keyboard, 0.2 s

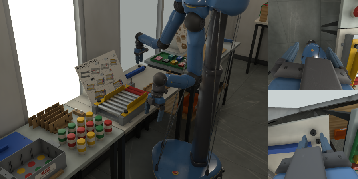R 61 1025 2472, 0 100 -1, 59 0 81, 44. L 122 934 1449, -13 99 -11, -65 0 76, 94. Base. Camera 1081, 1 47 88, 100 -2 0

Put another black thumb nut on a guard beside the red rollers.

R> d1 f24
